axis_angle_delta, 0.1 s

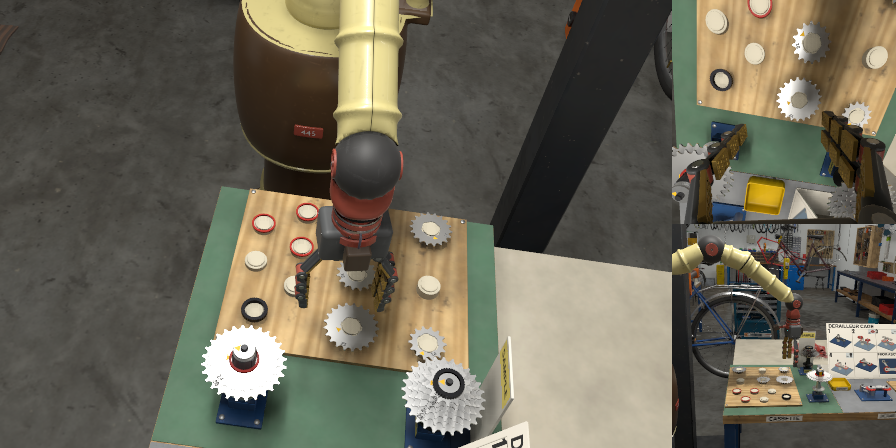R 714 93 131, 0 0 -100, -21 98 0, 98. Base. Camera 1315 48 1023, -64 2 -77, -8 99 10

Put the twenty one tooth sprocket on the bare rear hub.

position: -1.9 2.0 -4.4; rotation: 0.09 0.00 1.00 5.0; gripper: 10.2
base: 0.0 0.0 0.0
